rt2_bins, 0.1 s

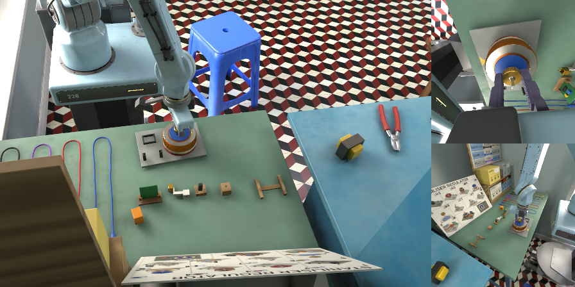R 362 235 77, 0 0 -100, 99 17 0, 28. Base. Camera 1067 154 875, -61 16 -78, 20 98 5

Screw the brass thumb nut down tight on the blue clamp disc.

0 128 130 128 129 130 87 251 128 128 128
